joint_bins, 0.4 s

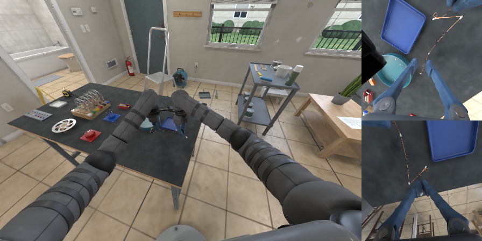R joints 60 14 -55 74 104 -136 41, 600 -95 65, -3 -4 -100, 83 -56 0, 0. L joints 55 3 -40 68 76 -126 -18, 665 49 78, 19 -4 -98, -97 15 -19, 23. Camera 102 -13 633, 73 -11 -67, -15 -99 0

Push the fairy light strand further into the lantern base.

128 128 128 128 128 128 128 0 128 128 128 128 128 128 128 47
